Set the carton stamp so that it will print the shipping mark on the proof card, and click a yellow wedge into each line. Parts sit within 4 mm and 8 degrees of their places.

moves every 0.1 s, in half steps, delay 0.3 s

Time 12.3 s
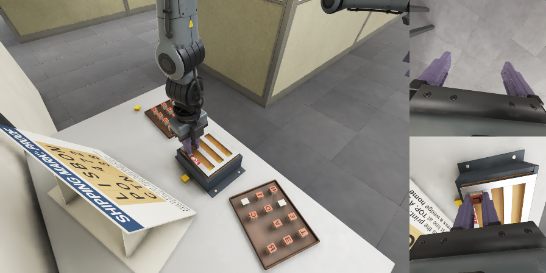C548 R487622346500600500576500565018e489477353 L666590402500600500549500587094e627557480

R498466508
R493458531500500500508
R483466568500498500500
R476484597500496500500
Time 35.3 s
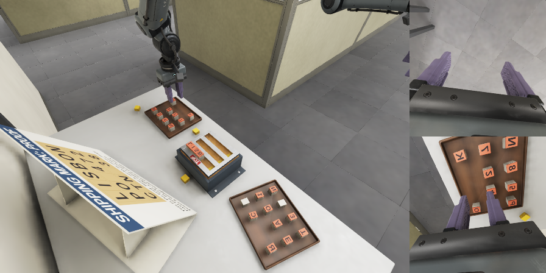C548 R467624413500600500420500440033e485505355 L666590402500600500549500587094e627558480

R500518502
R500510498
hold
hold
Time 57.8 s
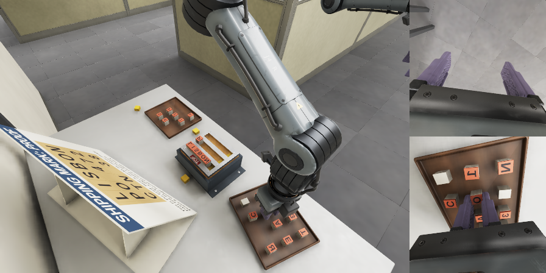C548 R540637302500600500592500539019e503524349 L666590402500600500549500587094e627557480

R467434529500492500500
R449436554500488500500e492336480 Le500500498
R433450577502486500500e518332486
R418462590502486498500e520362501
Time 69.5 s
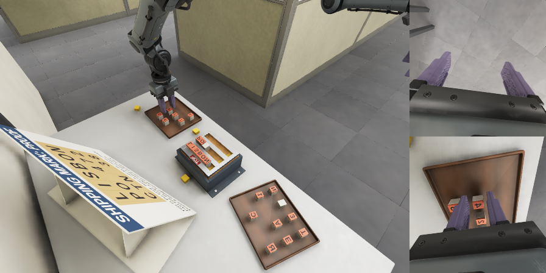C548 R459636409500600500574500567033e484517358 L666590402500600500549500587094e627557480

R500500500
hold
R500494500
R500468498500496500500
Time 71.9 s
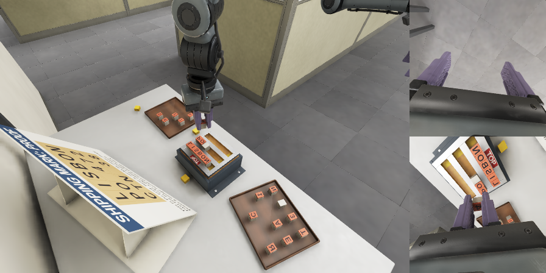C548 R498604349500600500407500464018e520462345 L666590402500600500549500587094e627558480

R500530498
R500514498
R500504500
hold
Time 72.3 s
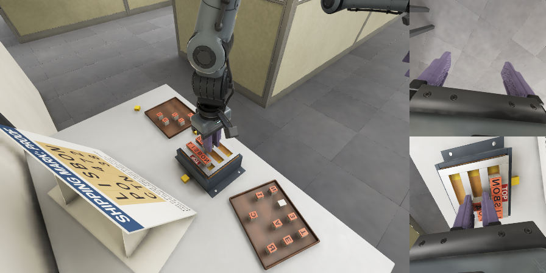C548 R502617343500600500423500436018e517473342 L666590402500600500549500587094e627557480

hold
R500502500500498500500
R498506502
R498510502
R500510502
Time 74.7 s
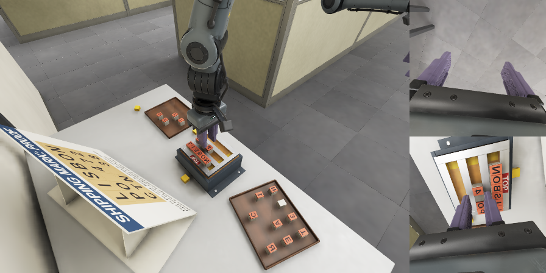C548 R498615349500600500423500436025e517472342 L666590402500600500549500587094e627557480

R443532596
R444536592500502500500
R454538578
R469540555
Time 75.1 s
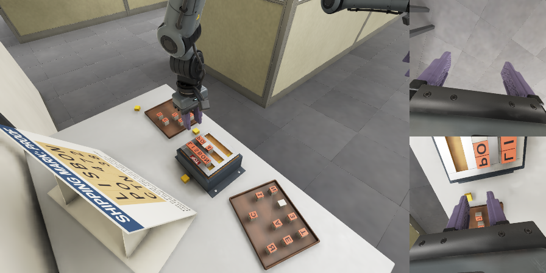C548 R486619371500600500422500437033e507482343 L666590402500600500549500587094e627557480

R483536531
R493528511
R500516500
R502506498
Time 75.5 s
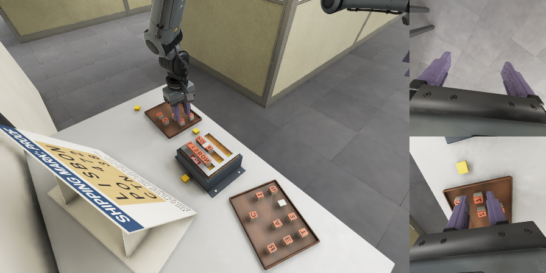C548 R476627388500600500422500438033e494496348 L666590402500600500549500587094e627557480

R500502498
hold
hold
R500512500
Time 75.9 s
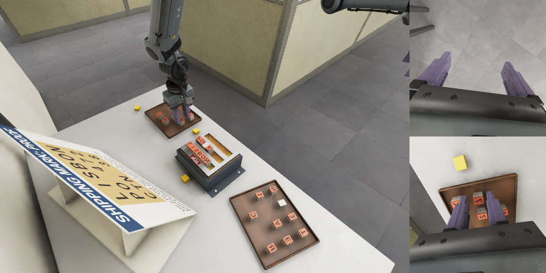C548 R475631390500600500422500438033e492500349 L666590402500600500549500587094e627557480

R500524500
R502526500
R500520500500500500478
R500510500
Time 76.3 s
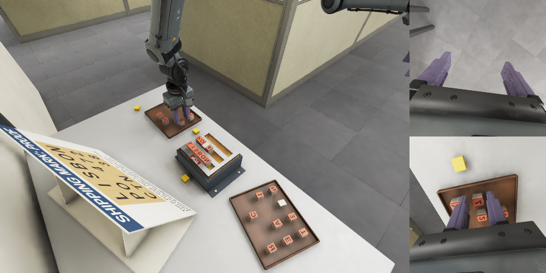C548 R475634389500600500422500438033e491501350 L666590402500600500549500587094e627557480

hold
hold
hold
hold
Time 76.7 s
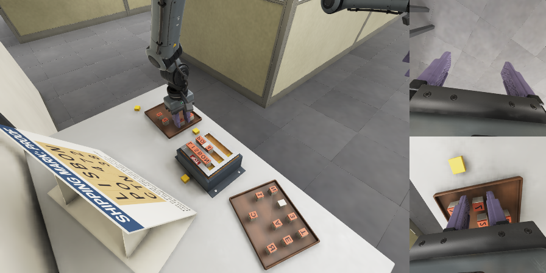C548 R475637390500600500422500438033e489504351 L666590402500600500549500587094e627557480

hold
hold
R500496498
R503470495500500500490
R510440484
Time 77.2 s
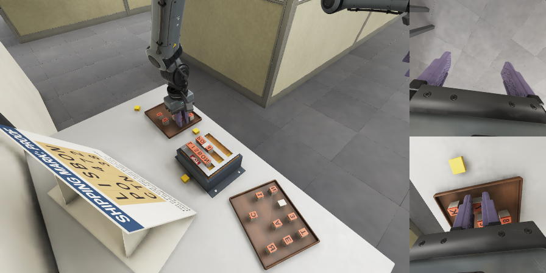C548 R475637390500600500422500438019e489503351 L666590402500600500549500587094e627557480

R526422457500498500500
R543418428
R556430408e591412471
R562446399
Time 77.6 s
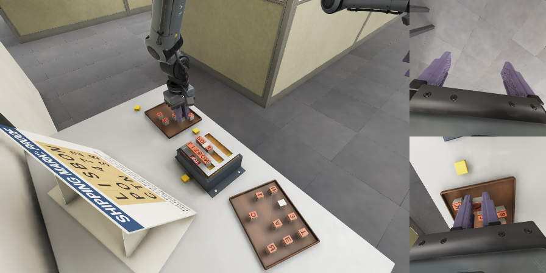C548 R477628387500600500422500438019e493498348 L666590402500600500550500587094e627557480

R564454398500498500500
R566460392
R564476391500498500500
R560496399
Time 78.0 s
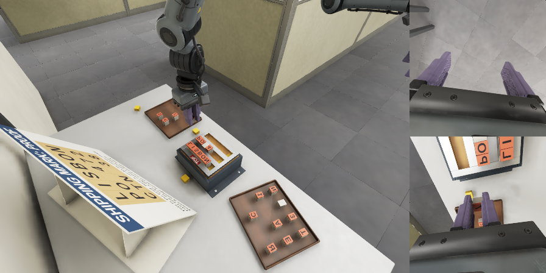C548 R489613366500600500422500437018e512479342 L666590402500600500549500587094e627557480

R545526426
R526548459e488538489
R510546484
R501530494
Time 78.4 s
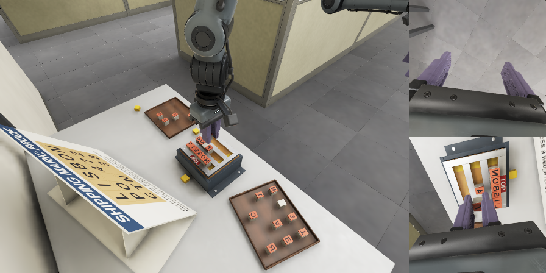C548 R503610343500600500423500436018e523467343 L666590402500600500549500587094e627557480

R498514498
R500504500
hold
hold
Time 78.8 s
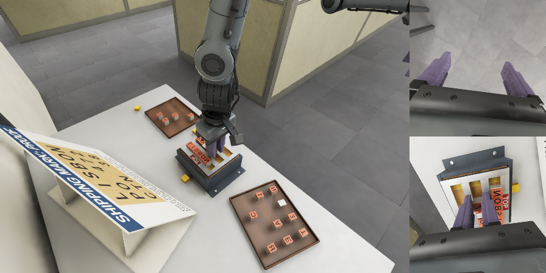C548 R505618339500600500423500436018e519474341 L666590402500600500549500587094e627557480

R500502502
R500506502500498500500
R500510502
R498510502
R498512502
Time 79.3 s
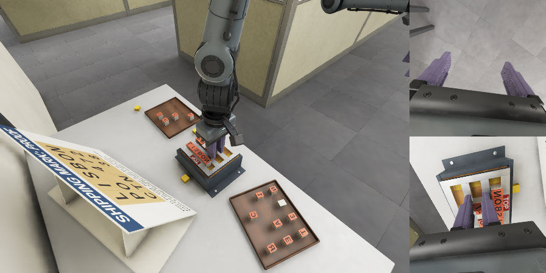C548 R505619340500600500423500436018e519475341 L666590402500600500549500587094e627557480

R498512502
R500508502
hold
hold
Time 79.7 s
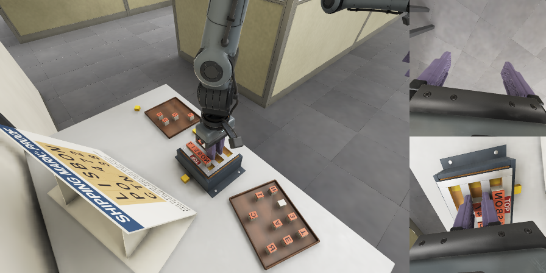C548 R504622340500600500424500436018e517477341 L666590402500600500549500587094e627557480

R500502502500500500510
R500502502500500500507
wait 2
R500486500
R497460503
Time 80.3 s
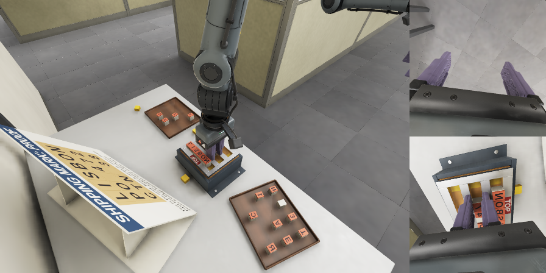C548 R504622340500600500424500436024e517477341 L666590402500600500549500587094e627557480

R484448523500500500508
R465452556
R446472584500498500500
R437498598
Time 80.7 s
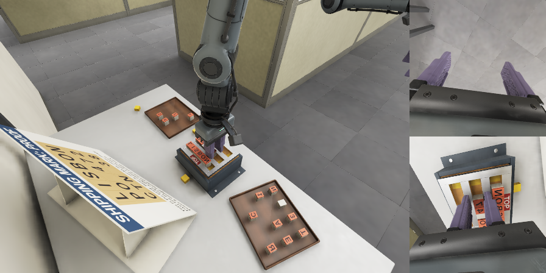C548 R504618341500600500424500435025e519474341 L666590402500600500549500587094e627557480

R433518604
R433528604500498500500
R433532604
R433532604500498500500
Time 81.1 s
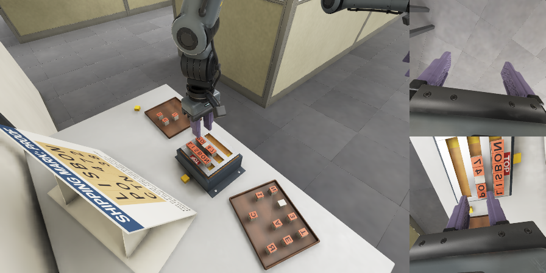C548 R494612357500600500424500435033e518472342 L666590402500600500549500587094e627557480

R434532602
R435536598500498500500
R444540584
R459540563
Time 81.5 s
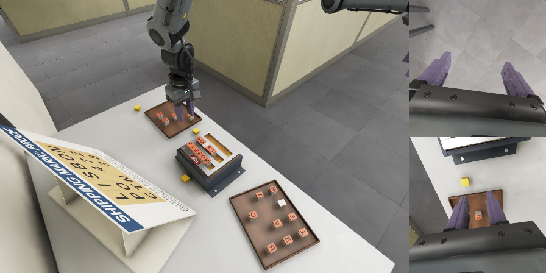C548 R479619380500600500425500434033e503487344 L666590402500600500549500587094e627557480

R477536536
R493530513
R500520502
hold
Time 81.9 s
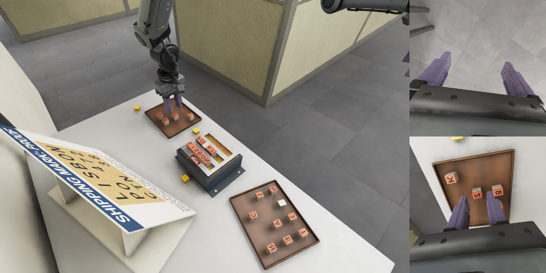C548 R467627399500600500426500433033e488503352 L666590402500600500549500587094e627557480

hold
hold
R500512500500498500500
R500526500500496500500
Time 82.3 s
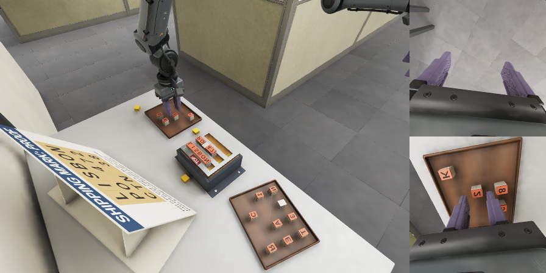C548 R466632401500600500426500433033e485506354 L666590402500600500549500587094e627557480

R500526500
R500520500500500500478
hold
hold
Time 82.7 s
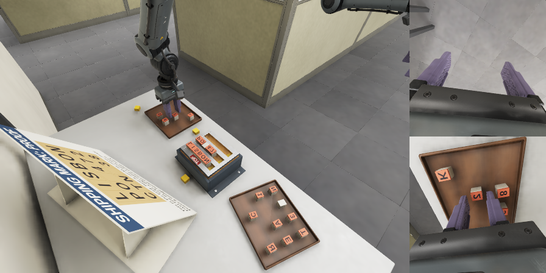C548 R466635401500600500427500432033e484508355 L666590402500600500549500587094e627557480

R500500500
hold
hold
hold
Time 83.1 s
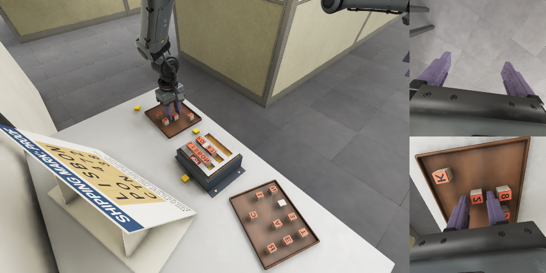C548 R466637401500600500427500432033e484509356 L666590402500600500549500587094e627557480

hold
R500494500
R503470497500504500490
R506442491500514500500
R519424469500540500500
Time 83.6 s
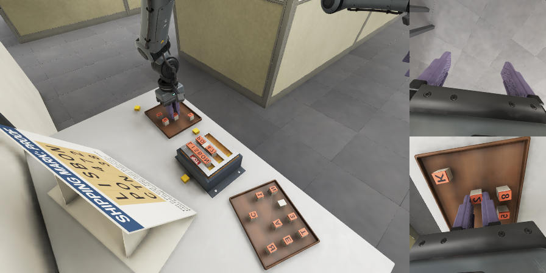C548 R466637401500600500427500432019e484509356 L666590402500600500549500587094e627557480

R532416450500570498500
R541432436500588498500
R544456432500598500500
R547474431500600500500
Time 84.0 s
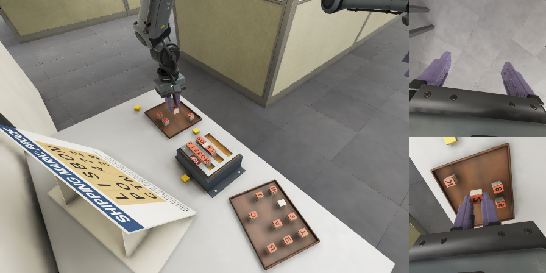C548 R469623396500600500413500450018e489501351 L666590402500600500550500587094e627557480

R547480431500602500500
R547482429502602500500
R547482429502602500500
R547482431500602500500
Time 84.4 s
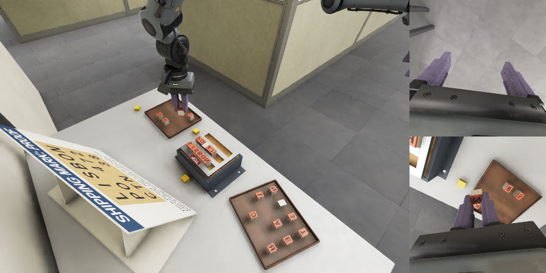C548 R478614381500600500402500522018e503486344 L666590402500600500549500587094e627557480

R547484431500602500500
R547484431500602500500
R545482430500602500500
R545486428500602500500
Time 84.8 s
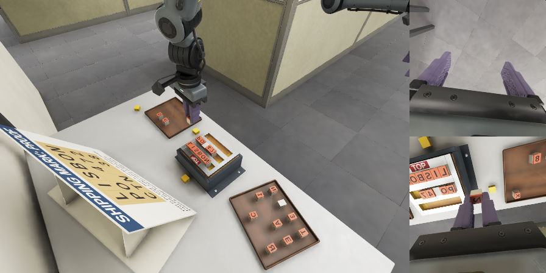C548 R489610365500600500446500584018e512473343 L666590402500600500549500587094e627557480

R545492428500602500500
R547506431500602500500
R543522436500596500500e482514500
R531542454500570500500
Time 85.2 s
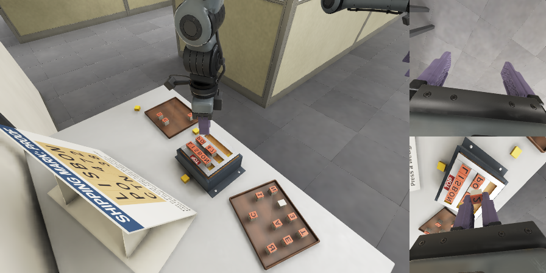C548 R499607349500600500521500598018e515464346 L666590402500600500549500587094e627557480

R518552473500542500500
R509544490500520500500
R503530497
hold
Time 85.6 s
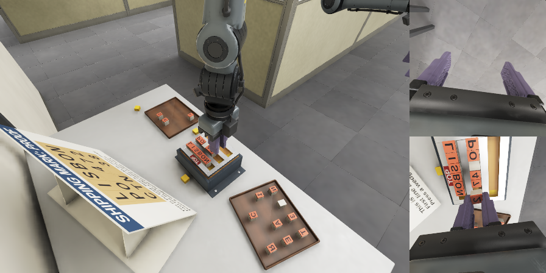C548 R507613337500600500573500568018e511466346 L666590402500600500549500587094e627557480

R500504500
hold
hold
R498502502
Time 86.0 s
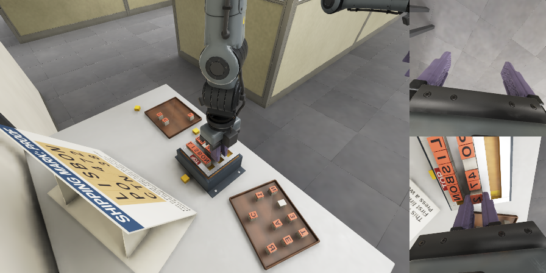C548 R508619336500600500577500564018e507473345 L666590402500600500549500587094e627557480

R497504503
R498508502
R500512502
R500512502
R498512502
R498508502
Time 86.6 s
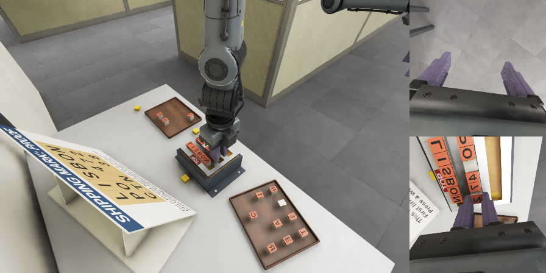C548 R507620337500600500577500564018e507474345 L666590402500600500549500587094e627557480

hold
hold
hold
R500500500500500500510
